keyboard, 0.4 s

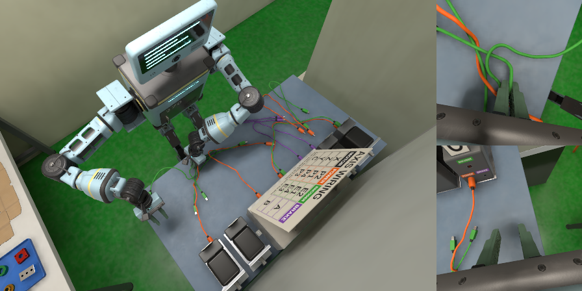R -311 1041 160, 32 87 -38, -76 0 -65, 31. L -209 1179 453, -20 95 -22, -72 1 69, 4. Base. Camera 1198, -6 90 43, 100 7 0

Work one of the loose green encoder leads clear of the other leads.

L> x4
